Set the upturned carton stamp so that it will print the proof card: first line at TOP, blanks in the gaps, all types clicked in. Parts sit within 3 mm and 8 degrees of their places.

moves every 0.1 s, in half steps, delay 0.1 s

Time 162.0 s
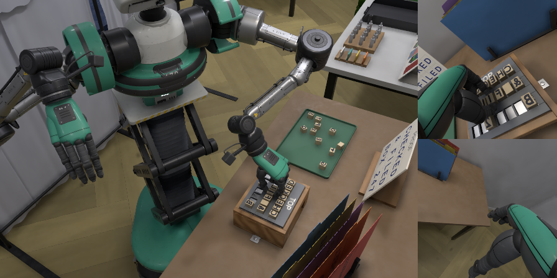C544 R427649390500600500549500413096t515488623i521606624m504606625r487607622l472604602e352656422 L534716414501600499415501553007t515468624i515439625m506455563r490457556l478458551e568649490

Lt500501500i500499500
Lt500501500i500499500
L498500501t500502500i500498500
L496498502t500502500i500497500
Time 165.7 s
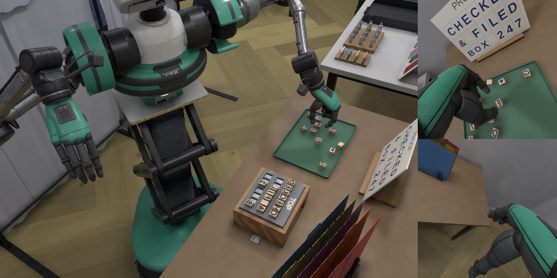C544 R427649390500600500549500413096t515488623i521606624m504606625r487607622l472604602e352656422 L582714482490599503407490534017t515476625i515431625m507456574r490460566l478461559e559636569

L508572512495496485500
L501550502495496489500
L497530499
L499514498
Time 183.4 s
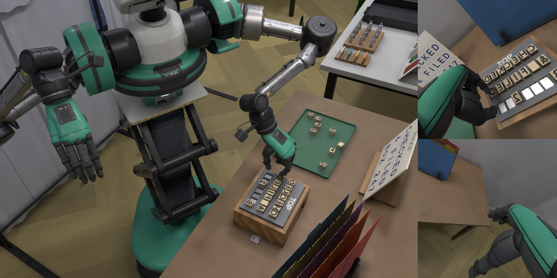C544 R427649390500600500549500413096t515488623i521606624m504606625r487607622l472604602e352656422 L538711430492600505415490551014t515474624i515432625m506457572r490460564l478461557e574648506

L500520500r500500501
Li499498501
Li499496501
Ll501500500
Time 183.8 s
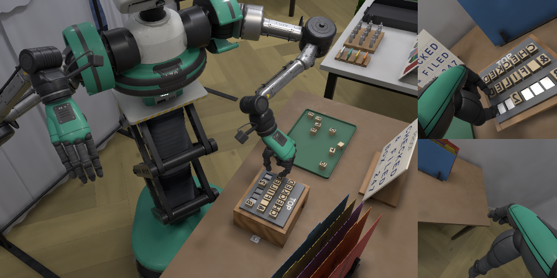C544 R427649390500600500549500413096t515488623i521606624m504606625r487607622l472604602e352656422 L538712429492600504415491551013t515474624i515435624m506457574r490460566l478461559e574648506

Li499495502
Lt500502500i499493502
L499510503i499492502
L499500503i499491502
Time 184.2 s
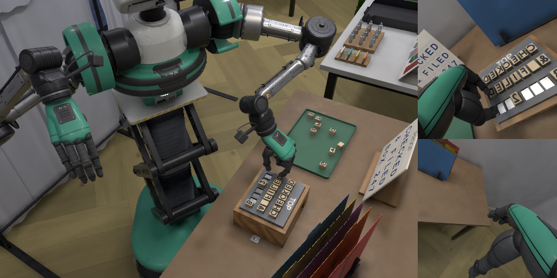C544 R427649390500600500549500413096t515488623i521606624m504606625r487607622l472604602e352657422 L538712429492600504415491551014t515475624i515435625m506457574r490460566l479461559e574648506

L506476508e505482511
L520450519504502505500i500492501e509470533
L550450549507502510500i500501499e514470584
L576470581510504515500i500504499e510470626
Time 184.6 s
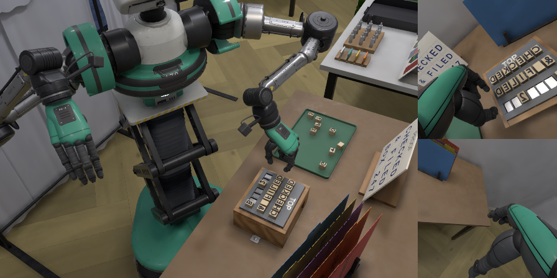C544 R427649389500600500549500413096t515488623i521606624m504606625r487607622l472604602e352656422 L541705432490599507416488552019t515476624i515426627m506457574r490460566l479461559e575645509

L591490596510504517500i500504499
L595498596510504517500
L595500596509506514500
L595502596506506508500i500501500
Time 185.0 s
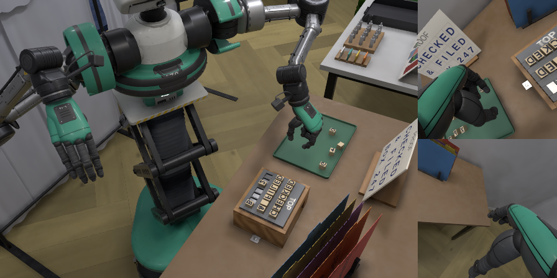C544 R427649390500600500549500413096t515488623i521606624m504606625r487607622l472604602e352657422 L560703453478597514419474553017t515476624i515430625m506457574r490460566l479461559e575641538

L593502597503506501500
L592504600498504496500
L590508601494504492500
L590516599491506486500e431484587
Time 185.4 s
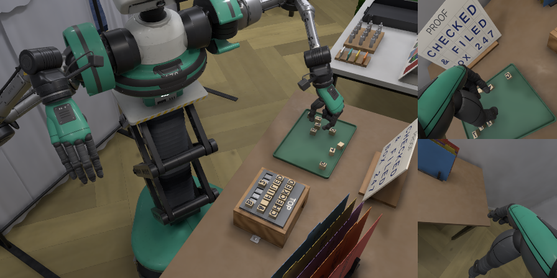C544 R427649390500600500549500413096t515488623i521606624m504606625r487607622l472604602e352656422 L579704474478596515422473556017t515476624i515430625m506457574r490460566l479461559e564637562

L584534593486506480500e431490573
L576556584485504478500e441490557
L552578562486504480500e466500527
L527586534487502482500e487508511
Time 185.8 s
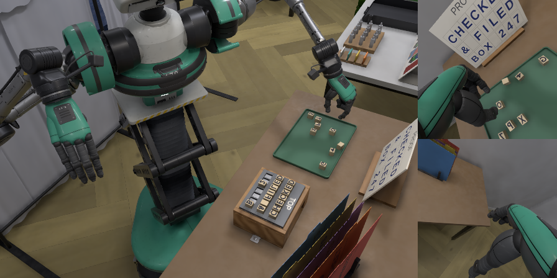C544 R427649390500600500549500413096t515488623i521606624m504606625r487607622l472604602e352657422 L597713493492599507421489561017t515476624i515430625m506457574r490460566l479461559e550635578

L508574512489502487500e499514503
L499554503492502493500
L499532498496500495500
L499516498
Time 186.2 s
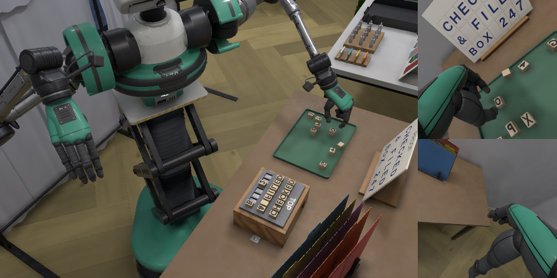C544 R427649390500600500549500413096t515488623i521606624m504606625r487607622l472604602e352656422 L599727496499600500422499562017t515476624i515430625m506457574r490460566l479461559e549637579

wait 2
L500500500
hold
L500502500
L500508500
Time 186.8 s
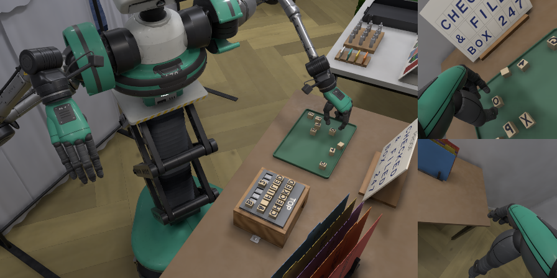C544 R427649390500600500549500413096t515488623i521606624m504606625r487607622l472604602e352656422 L599728495500600500422500562017t515476624i515430625m506457574r490460566l479461559e549638578

L500514500500498500500
L500520500
L498522501t500497500i500503500
L497518499t500495500i500505500
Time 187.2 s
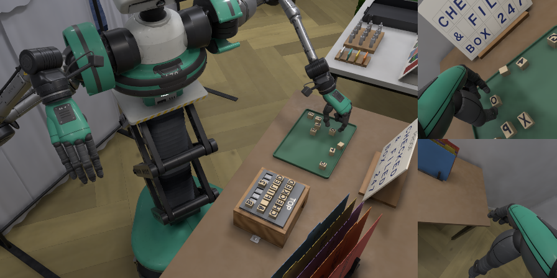C544 R427649390500600500549500413096t515488623i521606624m504606625r487607622l472604602e352656422 L599731495500600500421500561017t515476624i515430625m506457574r490460566l479461559e551639577

L500512500i500505500
L500508500t500495500i500506500
Lt500496500i500506500
L500500500t500496500
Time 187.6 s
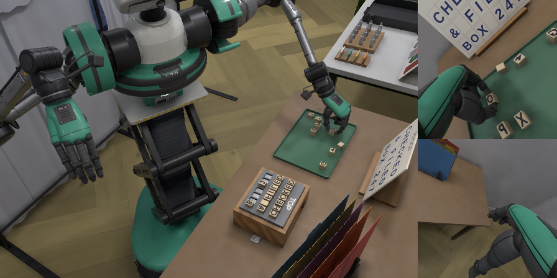C544 R427649390500600500549500413096t515488623i521606624m504606625r487607622l472604602e352656422 L599734495500600500421500562009t515471624i515436626m506457574r490460566l479461559e552640576

Lt501498499i501504499
Lt501492498i501509497m500499498r500500499l500500499
Lt501488496i502513495m500500497r500500497l500500497
L500498500t501486496i502513496m500500497
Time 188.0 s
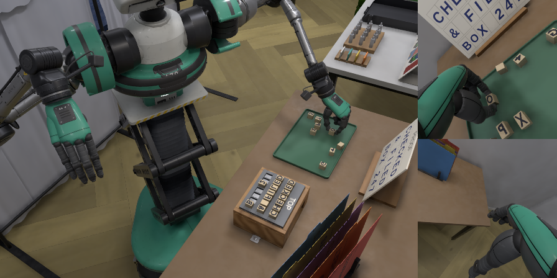C544 R427649390500600500549500413096t515488623i521606624m504606625r487607622l472604602e352656422 L599734495500600500421500562007t515470624i515439626m506457573r490460565l479461559e552640576

L500492500i502512496m500500497r500500497l501499497
L500482500m500500497r500500497l501499498
L500458500501500502500m500500497l501499498
L496432495504500505500m500500497r500499497l500500498
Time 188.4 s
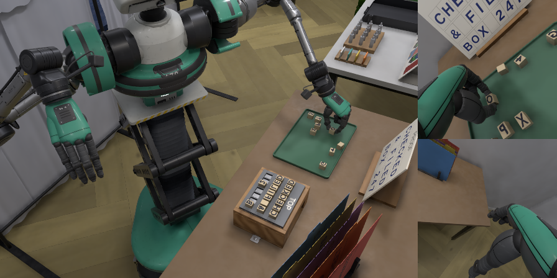C544 R427649390500600500549500413096t515488623i521606624m504606625r487607622l472604602e352656422 L599733495500600500421500561006t515469624i516439625m506456569r490460562l479460555e551639577

L484406481508498512500e490478507
L469394464509498518500m500500497r500499497l500500498e498488501
L446408439510498520500e523500478
L428432419510498522500m500500497r500499498l500499498e546508458
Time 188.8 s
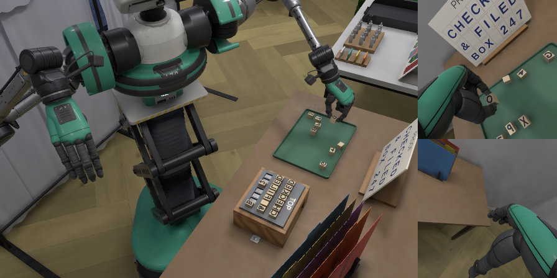C544 R427649390500600500549500413096t515488623i521606624m504606625r487607622l472604602e352656422 L595715492493600504421492560006t515469624i516439625m506456566r490459559l479460553e549635579

L417458405510498522500e565514436
L414474399510498520500
L411484398506498517500m500499499r500499499l500499499
L410488401504496513500
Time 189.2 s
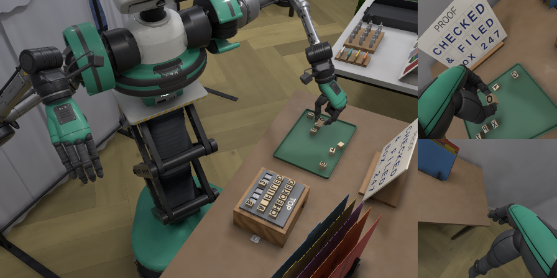C544 R427649390500600500549500413096t515488623i521606624m504606625r487607622l472604602e352657422 L579704473478597510422476558006t515469624i516439625m507456563r490458557l478459551e561637567

L409494402501496511500
L410496401
L409498402495496503500e536510381
L409498402491496500500
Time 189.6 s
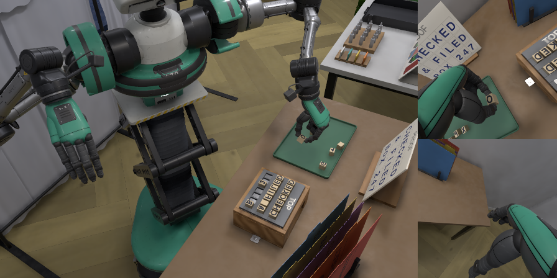C544 R427649390500600500549500413096t515488623i521606624m504606625r487607622l472604602e352656422 L559703452471595511423470556007t515469624i516439625m507455563r490457556l478458551e573640544

L409498404489496496500
L408498405489494492500
L407496403489494490500
L408498405487494491500e472508363
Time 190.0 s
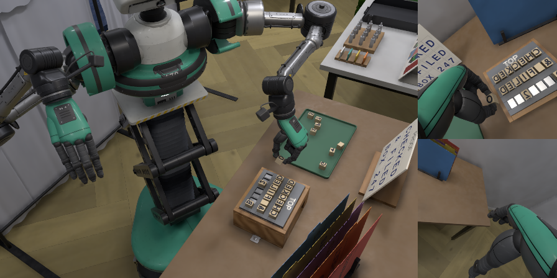C544 R427649390500600500549500413096t515488623i521606624m504606625r487607622l472604602e352656422 L540702431473596504420475554007t515469624i516439625m507455563r490457556l478458551e576642517

L418508417489496492500
L435520434489496492500
L459532460493498495500
L482534482496498495500
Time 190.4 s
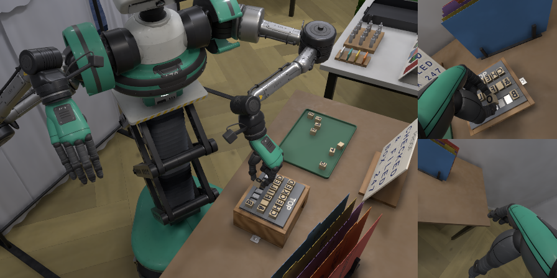C544 R427649390500600500549500413096t515488623i521606624m504606625r487607622l472604602e352656422 L523704412480598496416485553007t515469624i516439625m507455563r490457556l478458551e570645491

L496526495
L500514500
L501506502
hold
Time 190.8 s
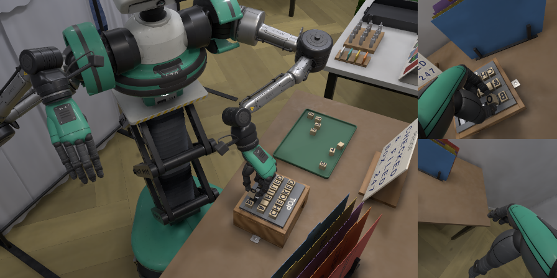C544 R427649390500600500549500413096t515488623i521606624m504606625r487607622l472604602e352657422 L521710410482598494416488552007t515469624i516439625m507455563r490457556l478458551e567648487

hold
L502508499498500501500t502486496
L502518499
L502520499
